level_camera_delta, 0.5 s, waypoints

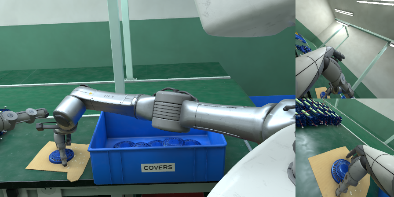R -337 580 913, -13 99 -5, -36 0 93, 74, tips 9 -10 133, 17 112 134, 7 47 80, -10 43 71. L -242 186 481, 39 -4 92, 87 33 -36, 104, tips 9 10 133, 25 -112 135, 6 -113 135, -11 -113 131. Camera 596, -2 39 92, 100 5 0

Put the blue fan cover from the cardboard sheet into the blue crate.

R500501500501501500472t502511501i499487502m500500501r500500500 L500500500500500500500
